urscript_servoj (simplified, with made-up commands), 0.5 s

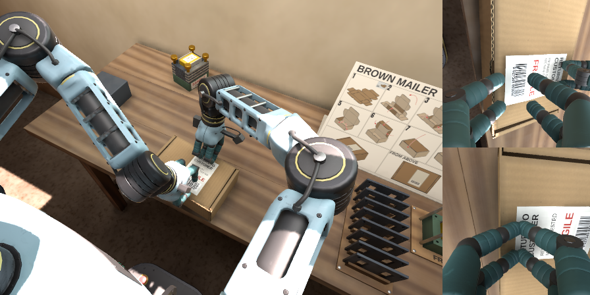R joints 101 14 -110 79 -66 81 61, 467 -30 925, -17 1 -98, -98 4 17, 0, tips 19 -1 128, 19 8 130, -19 7 129, -19 -2 127. L joints 109 9 -106 126 -108 81 118, 351 -24 946, 47 -2 -88, 88 -2 47, 24, tips 19 20 131, 19 -20 131, -19 -20 131, -19 20 131. Torso joints 675. Base. Camera 112 -210 1512, 55 22 -81, 43 -90 5
right: servoj([1.7713, 0.2518, -1.9114, 1.3827, -1.1605, 1.4099, 1.0723])
right: rq_move(255)
right: set_thumb([0.019, -0.001, 0.128])
right: set_index([0.019, 0.008, 0.130])
right: set_middle([-0.019, 0.007, 0.129])
right: set_ring([-0.019, -0.002, 0.127])
left: servoj([1.9052, 0.1645, -1.8482, 2.2018, -1.8796, 1.4068, 2.0573])
left: rq_move(200)
left: set_thumb([0.019, 0.020, 0.131])
left: set_index([0.019, -0.020, 0.131])
left: set_middle([-0.019, -0.020, 0.131])
left: set_ring([-0.019, 0.020, 0.131])
set_torso([0.675])
set_base([0.000, 0.000, 0.0000])

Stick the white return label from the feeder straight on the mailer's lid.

right: servoj([1.7597, 0.2514, -1.9200, 1.3814, -1.1715, 1.3951, 1.0692])
right: rq_move(254)
right: set_thumb([0.019, 0.006, 0.125])
right: set_index([0.019, -0.009, 0.122])
right: set_middle([-0.019, -0.010, 0.121])
right: set_ring([-0.019, 0.010, 0.122])
left: servoj([1.8919, 0.1863, -1.8220, 2.1781, -1.8076, 1.3962, 1.9957])
left: set_thumb([0.018, 0.020, 0.131])
left: set_ring([-0.019, 0.021, 0.131])
set_base([0.000, 0.000, -0.0001])
